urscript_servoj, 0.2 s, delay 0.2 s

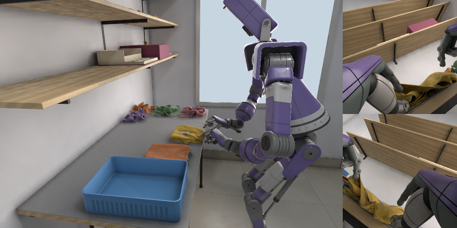R joints 10 47 -51 98 -128 -52 154, 352 -138 34, 79 38 -47, 42 21 88, 11, tips 15 28 124, 15 65 125, 7 43 74, -10 40 66. L joints 23 35 -70 97 -113 -54 132, 349 6 34, 79 -40 -47, -42 21 -88, 10, tips 15 -29 124, 15 -64 125, 7 -44 72, -10 -40 66. Torso joints 452. Base. Camera 285 1160 569, 21 -93 -32, -98 -21 -3
servoj([0.1667, 0.8262, -0.8882, 1.7021, -2.2359, -0.9162, 2.6945]) # right
rq_move(226) # right
set_thumb([0.015, 0.028, 0.124]) # right
set_index([0.015, 0.065, 0.125]) # right
set_middle([0.007, 0.043, 0.074]) # right
set_ring([-0.010, 0.040, 0.066]) # right
servoj([0.3963, 0.6033, -1.2294, 1.6913, -1.9803, -0.9358, 2.2978]) # left
rq_move(229) # left
set_thumb([0.015, -0.029, 0.124]) # left
set_index([0.015, -0.064, 0.125]) # left
set_middle([0.007, -0.044, 0.072]) # left
set_ring([-0.010, -0.040, 0.066]) # left
set_torso([0.452])
set_base([0.000, 0.000, 0.0000])

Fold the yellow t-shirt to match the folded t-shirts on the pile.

servoj([0.1055, 0.8775, -0.8915, 1.7362, -2.2381, -0.9733, 2.6875]) # right
rq_move(209) # right
set_thumb([0.015, 0.024, 0.124]) # right
set_index([0.015, 0.068, 0.125]) # right
set_middle([0.007, 0.043, 0.075]) # right
servoj([0.3512, 0.6537, -1.2434, 1.7386, -2.0015, -0.9751, 2.2933]) # left
rq_move(212) # left
set_thumb([0.015, -0.025, 0.124]) # left
set_index([0.015, -0.068, 0.125]) # left
set_middle([0.006, -0.044, 0.074]) # left
